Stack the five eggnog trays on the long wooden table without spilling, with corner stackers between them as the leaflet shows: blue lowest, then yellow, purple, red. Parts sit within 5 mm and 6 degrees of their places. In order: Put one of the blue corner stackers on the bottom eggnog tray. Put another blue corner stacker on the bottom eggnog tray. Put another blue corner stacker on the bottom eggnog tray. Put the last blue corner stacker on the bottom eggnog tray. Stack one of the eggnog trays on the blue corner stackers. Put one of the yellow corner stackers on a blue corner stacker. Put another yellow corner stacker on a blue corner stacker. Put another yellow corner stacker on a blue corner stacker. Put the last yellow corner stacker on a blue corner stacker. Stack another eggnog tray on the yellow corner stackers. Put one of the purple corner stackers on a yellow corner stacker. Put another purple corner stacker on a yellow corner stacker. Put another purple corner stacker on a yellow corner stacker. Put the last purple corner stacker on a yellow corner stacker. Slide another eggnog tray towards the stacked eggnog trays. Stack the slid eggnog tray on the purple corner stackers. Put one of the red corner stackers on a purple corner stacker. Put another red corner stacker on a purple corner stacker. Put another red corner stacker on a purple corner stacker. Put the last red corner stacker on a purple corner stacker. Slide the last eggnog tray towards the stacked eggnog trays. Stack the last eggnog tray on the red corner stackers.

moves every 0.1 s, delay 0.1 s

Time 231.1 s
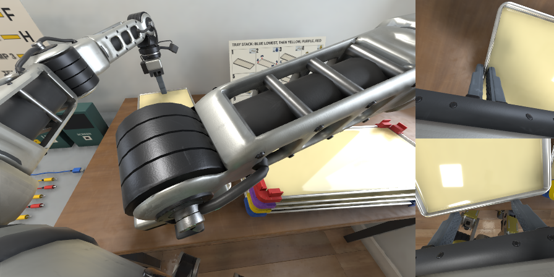C546 R492577276494598518595500531086e563513288 L457577387513599491530488405007e432532322

R506476515505500503500 L510477487496500498500
R507477515505500502500 L510479486496500498500
R509480514505500502500 L511482486496500498500
R511484515505499503500 L511486485496499498500
R513488515505499503500 L512489485496499498500
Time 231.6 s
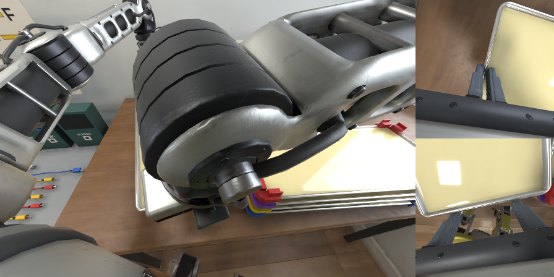C546 R498568276493598518594500535086e570509286 L458567385514599492534488407007e432528321

R514491515505499503500 L514492484496499498500
R516493515505498503500 L514494483496498497500
R518494515506498503500 L515496483496498497500
R519494515506498503500 L516496482496498497500
R521494515505497503500 L517496481496498498500
